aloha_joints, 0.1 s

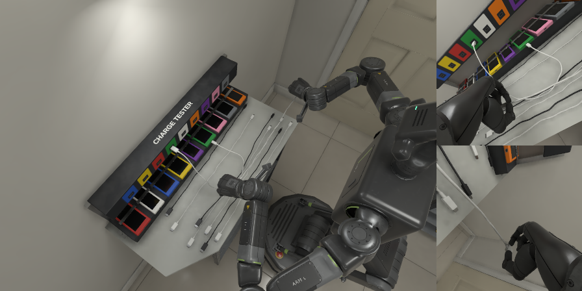R joints 67 60 -73 132 23 -115 45, 406 -362 93, -8 -70 -71, 99 -10 -1, 4, tips 17 34 107, 18 61 108, 7 45 63, -10 43 56, -22 42 51. L joints 74 64 -73 132 50 -80 66, 424 223 87, 0 1 -100, -100 2 0, 0, tips 17 -39 106, 19 -54 109, 6 -46 63, -10 -43 56, -22 -42 51. Torso joints 276. Base. Camera 272 513 1049, 27 -39 -88, -83 -56 -1
[1.290, 1.121, -1.275, 2.298, 0.871, -1.389, 1.155, 0.00, 0.017, -0.039, 0.106, 0.019, -0.054, 0.109, 0.006, -0.046, 0.063, -0.010, -0.043, 0.056, -0.022, -0.042, 0.051, 1.162, 1.048, -1.276, 2.296, 0.401, -2.011, 0.781, 0.04, 0.017, 0.034, 0.107, 0.018, 0.061, 0.108, 0.007, 0.045, 0.063, -0.010, 0.043, 0.056, -0.022, 0.042, 0.051, 0.276, 0.000, 0.000, 0.000]

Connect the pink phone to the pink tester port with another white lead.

[1.288, 1.128, -1.274, 2.298, 0.872, -1.382, 1.153, 0.00, 0.018, -0.044, 0.104, 0.020, -0.047, 0.105, 0.006, -0.046, 0.063, -0.010, -0.043, 0.055, -0.021, -0.042, 0.051, 1.164, 1.042, -1.277, 2.297, 0.400, -2.018, 0.781, 0.00, 0.018, 0.039, 0.104, 0.018, 0.056, 0.106, 0.007, 0.044, 0.063, -0.010, 0.043, 0.056, -0.022, 0.042, 0.051, 0.276, 0.003, -0.028, 0.000]
